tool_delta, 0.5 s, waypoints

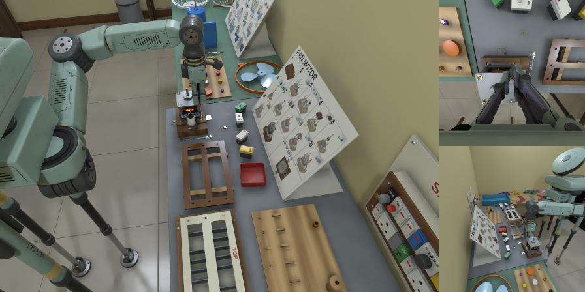R -93 639 784, 0 100 0, 14 0 -99, 7. Base. Camera 770, -3 75 66, 100 4 0

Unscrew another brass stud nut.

R497494500499500367498 B500500500
